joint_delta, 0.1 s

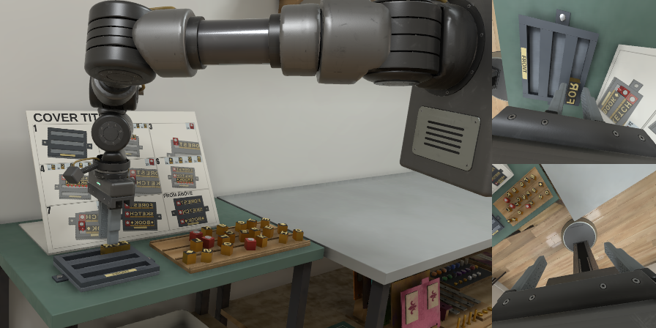R joints 140 3 -88 115 -67 46 -147, 317 8 451, 0 0 -100, 0 -100 0, 110. L joints 80 64 -101 78 -69 0 31, 476 563 53, 0 0 -100, 96 28 0, 29. Torso joints 797. Camera -509 710 430, 90 -39 -21, -37 -92 10

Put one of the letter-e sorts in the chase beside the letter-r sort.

R497501499503501496501500 L525473478542496491442500 T502
